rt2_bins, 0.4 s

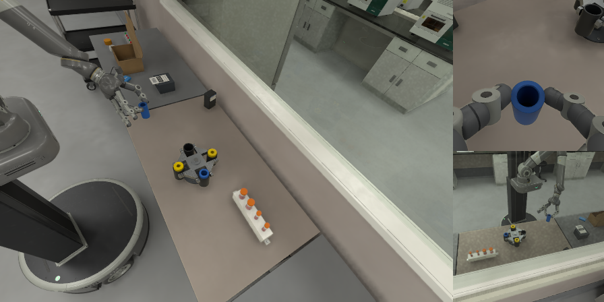R 497 36 149, 49 -63 -60, -79 -62 0, 32, tips 0 -30 175, 30 104 171, 0 26 178, -30 108 170. Camera 226 -703 788, 48 38 -79, 72 -69 11

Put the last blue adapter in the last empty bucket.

0 137 57 146 128 128 98 226 128 128 128 128 123 130 128 128 128 128 124 130
